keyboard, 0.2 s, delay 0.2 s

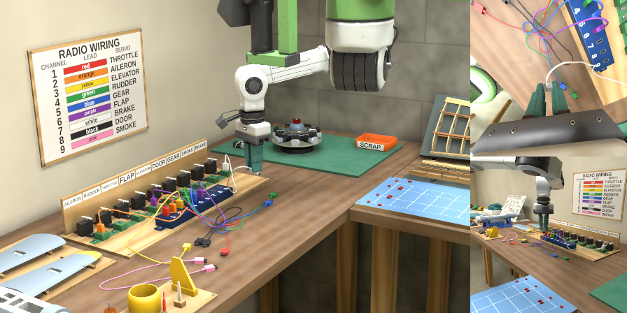R 29 613 1806, 0 100 -1, -57 1 82, 17. Base. Camera 756, -1 31 95, 100 3 0

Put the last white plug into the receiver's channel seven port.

> a34 f7 w28 k10 q6 j9 x17
